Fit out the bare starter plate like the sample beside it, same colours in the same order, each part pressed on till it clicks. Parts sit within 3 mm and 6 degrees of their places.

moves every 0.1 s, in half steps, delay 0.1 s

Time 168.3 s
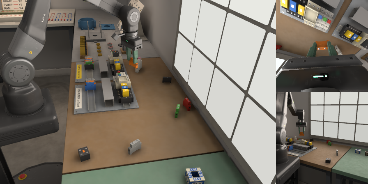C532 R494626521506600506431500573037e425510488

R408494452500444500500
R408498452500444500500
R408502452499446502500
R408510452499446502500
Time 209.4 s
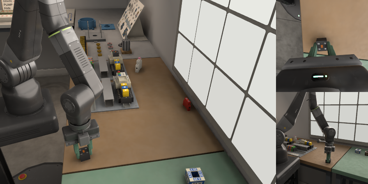C532 R457658395500600500591500542032e435515426

hold
hold
hold
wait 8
R498480504
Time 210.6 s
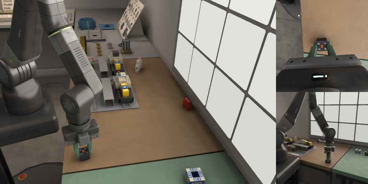C532 R457658395500600500591500542032e435515426

R501460512
R510452543501502498500
R520454577500504500500
R524460597500506500500
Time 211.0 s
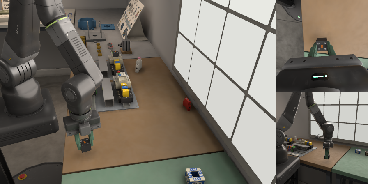C532 R459650401500600500591500541032e430510432

R527466603500506500500
R527470603503506499500
R526472605503506499500
R526474605500508500500
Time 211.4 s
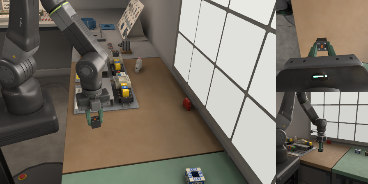C532 R465642423500600500593500537032e424505447

R527474607500508500500
R527476607503506499500
R528478605503506499500
R528480605502506501500
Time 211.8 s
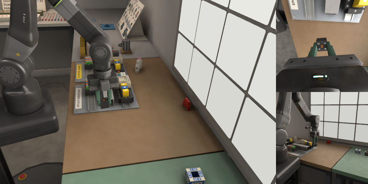C532 R471637447500600499595500532032e419503458

R530482606502506501500
R530484606501508498500
R529484608501508498500
R529486608503506499500
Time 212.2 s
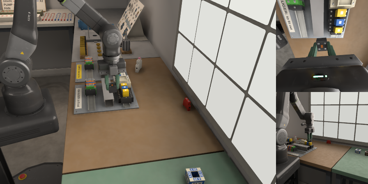C532 R477633470500600499596500526032e418503467

R530490606502506501500
R529496604502508501500
R527502598
R519512574501504498500
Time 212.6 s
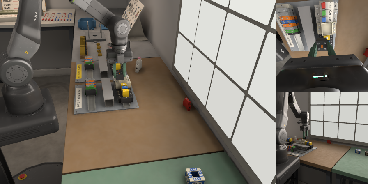C532 R483631494500600499598500522032e421505476

R511518546501504498500
R505512521
hold
hold
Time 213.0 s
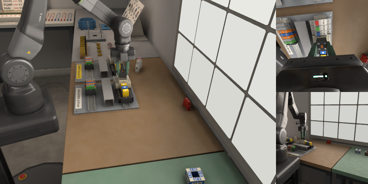C532 R486634503500600500598500520032e425508483

hold
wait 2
R497498496
R498498495
hold
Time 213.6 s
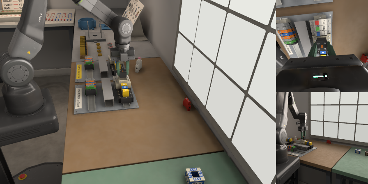C532 R486634503500600500598500520032e425508483

hold
hold
R498506499
R498514499
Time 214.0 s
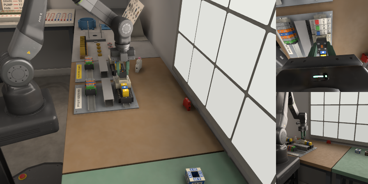C532 R486634502500600500598500520032e425508483

R498514499
R498512499
R498514499
R498518499
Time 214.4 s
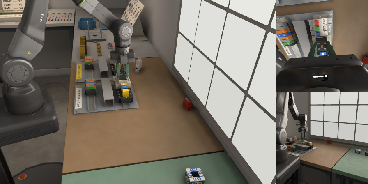C532 R486638502500600500598500520032e427510484

R498520499
R499526497
R499528497
R499526497
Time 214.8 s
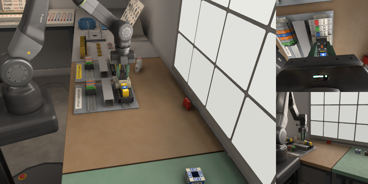C532 R486638502500600500598500520032e428510484

R499518497
R499508497
R499500497
R499494497
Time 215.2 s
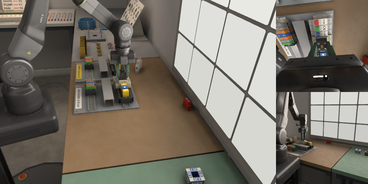C532 R486638502500600500598500520032e427510484

hold
hold
R499494497500500500510
R499494497500500500508
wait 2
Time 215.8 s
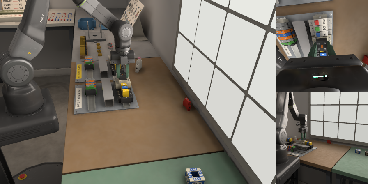C532 R486638502500600500598500520032e427510484

hold
hold
R497490501
R496474500
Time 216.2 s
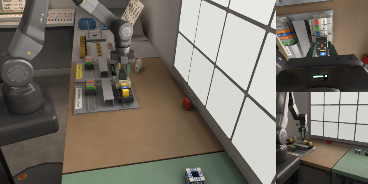C532 R486637502500600500598500520040e427510484

R487452494
R473432487
R456420480
R445418475
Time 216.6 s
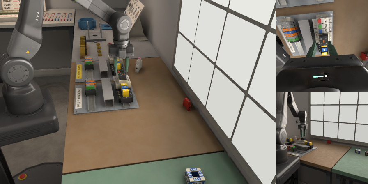C532 R483628501500600500598500520040e419505479

R440424472500500500540
R440428472500500500540
R449440477499500502540
R461458483499500502540
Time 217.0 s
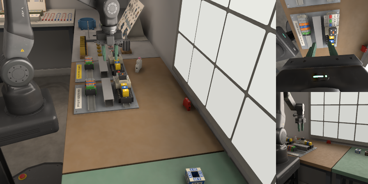C532 R471610495501600501598499520050e400498467

R478478491499500502538
R491490496
hold
hold
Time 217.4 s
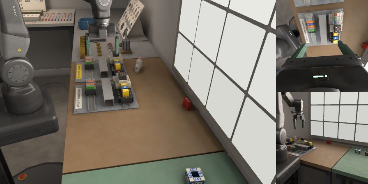C532 R465604493500600500598500520110e392497462

hold
hold
hold
hold
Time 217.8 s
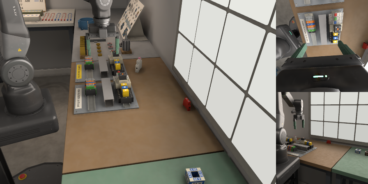C532 R465604493500600500598500520110e392497462

hold
hold
hold
hold
